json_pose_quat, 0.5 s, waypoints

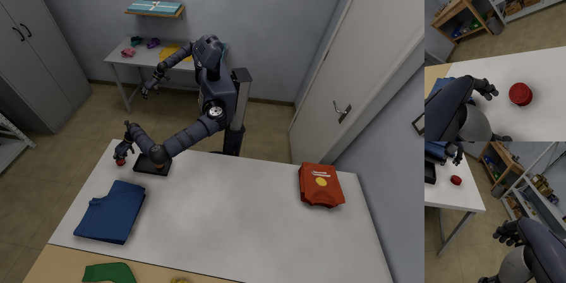R 449 -300 993, 15 9 -98, 85 49 18, 71, tips 15 4 124, 21 89 125, 4 90 125, -13 90 121, -26 88 109. L 620 134 896, 0 0 -100, -93 -38 0, 72, tips 15 -4 124, 24 -90 126, 6 -90 125, -10 -40 66, -22 -39 60. Base. Camera 231 915 1908, -12 -62 -78, -98 18 2
{"right": {"position": [0.449, -0.300, 0.993], "rotation": [0.044, 0.498, 0.863, 0.076], "gripper": 0.071, "thumb": [0.015, 0.004, 0.124], "index": [0.021, 0.089, 0.125], "middle": [0.004, 0.090, 0.125], "ring": [-0.013, 0.090, 0.121], "little": [-0.026, 0.088, 0.109]}, "left": {"position": [0.620, 0.134, 0.896], "rotation": [0.000, -0.830, 0.558, 0.002], "gripper": 0.072, "thumb": [0.015, -0.004, 0.124], "index": [0.024, -0.090, 0.126], "middle": [0.006, -0.090, 0.125], "ring": [-0.010, -0.040, 0.066], "little": [-0.022, -0.039, 0.060]}, "base": [0.000, 0.000, 0.000]}

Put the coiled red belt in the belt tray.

{"right": {"little": [-0.027, 0.092, 0.108]}, "left": {"position": [0.674, 0.117, 0.882], "rotation": [0.001, -0.883, 0.470, -0.001], "thumb": [0.014, -0.003, 0.124], "ring": [-0.010, -0.040, 0.065], "little": [-0.021, -0.039, 0.060]}}
